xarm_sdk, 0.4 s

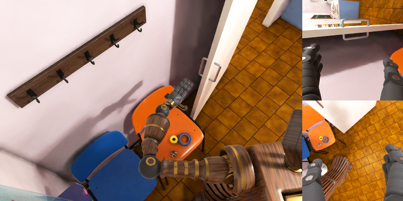R 422 -379 1334, 36 23 -91, 26 -96 -14, 126, tips 0 -75 145, 23 74 147, 0 74 147, -23 74 147. L 582 345 1184, 68 -63 -37, -19 33 -92, 126, tips 0 76 145, 23 -74 147, 0 -74 147, -23 -74 147. Camera -91 582 2423, 45 -3 -89, -12 -99 -3
right.set_servo_cartesian([421.9, -378.6, 1334.1, -171.3, -23.6, 11.5])
right.set_gripper_position(850)
right.move_thumb(0.0, -75.3, 145.1)
right.move_index(23.0, 73.6, 146.7)
right.move_middle(0.0, 73.6, 146.7)
right.move_ring(-23.0, 73.6, 146.7)
left.set_servo_cartesian([581.9, 344.5, 1184.0, -111.6, 5.7, -135.2])
left.set_gripper_position(850)
left.move_thumb(0.0, 75.7, 144.9)
left.move_index(23.0, -74.1, 146.5)
left.move_middle(0.0, -74.1, 146.5)
left.move_ring(-23.0, -74.1, 146.5)

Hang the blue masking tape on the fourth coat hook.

right.set_servo_cartesian([421.8, -378.8, 1334.1, -171.3, -23.6, 11.5])
left.set_servo_cartesian([583.0, 346.7, 1181.5, -111.2, 4.8, -133.7])
